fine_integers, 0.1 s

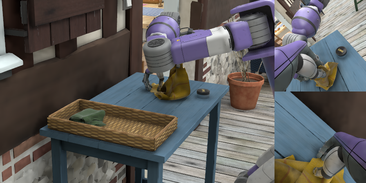R 550 -150 796, -4 -1 -100, 99 15 -4, 26, tips 15 26 124, 21 67 125, 4 68 125, -13 68 122. L 403 -52 952, 0 0 -100, -7 100 0, 0, tips 16 -39 126, 23 -51 126, 3 -50 125, -12 -47 122. Base. Camera -189 1675 1450, 39 -86 -32, -91 -41 1
54961,-14976,79620,-20361,-23599,480,2632,1502,2597,12433,2115,6696,12501,414,6762,12501,-1269,6771,12183,40276,-5223,95221,-1077,31394,25,0,1563,-3900,12583,2334,-5104,12594,344,-4969,12499,-1227,-4698,12196,0,0,0

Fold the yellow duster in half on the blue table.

54940,-14987,79384,-20378,-23576,467,2663,1497,2530,12430,2119,6743,12502,417,6761,12503,-1272,6765,12186,40278,-5219,95222,-1079,31394,25,0,1693,-6186,11715,2007,-3792,12088,461,-4488,12285,-1226,-4736,12156,-3,1,0
